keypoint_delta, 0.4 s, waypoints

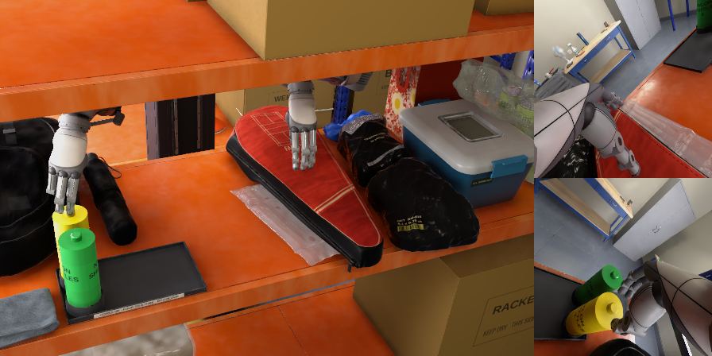R -374 839 1151, -19 98 -7, 4 -6 -100, 46, tips 13 18 134, 25 81 135, 6 80 135, -11 43 71. L 117 878 1453, 0 100 0, -15 0 99, 104, tips 9 10 133, 25 -112 135, 6 -113 135, -11 -113 131. Base. Camera 1064, 3 55 83, 100 -5 0

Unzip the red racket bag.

R566472502503501495503501504t500502501i500500500m500501501r500500501 L500500501501499500501499500t500500500m500500500r500500500 B500500500
